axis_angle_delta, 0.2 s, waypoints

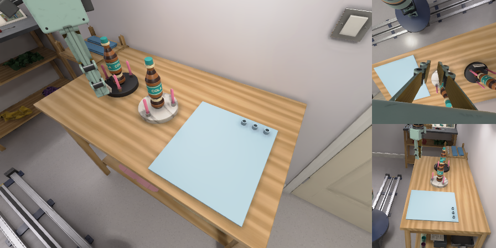R 566 123 275, 2 0 -100, 44 90 1, 26. Camera 365 -294 567, 53 36 -76, 53 -85 -3

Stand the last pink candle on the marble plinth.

position: 0.0 -0.1 0.1; rotation: -0.12 0.95 -0.28 1.2
